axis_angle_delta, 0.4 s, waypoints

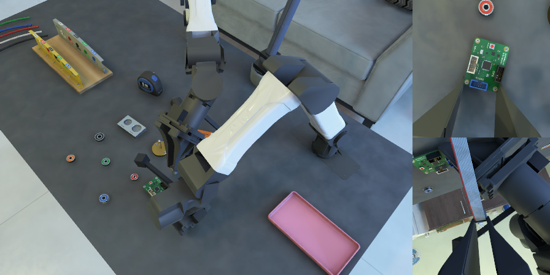R 454 175 132, 82 24 -52, -19 97 16, 16. L 490 168 15, 10 -38 -92, -98 -19 -3, 44. Camera 630 531 757, -35 -48 -80, -80 59 0

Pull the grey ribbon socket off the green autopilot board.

right position: 0.0 0.1 0.6; rotation: 0.87 -0.49 -0.04 0.8; gripper: 0.6
left position: 0.1 0.0 0.0; rotation: -0.05 0.21 0.98 0.5; gripper: 3.4
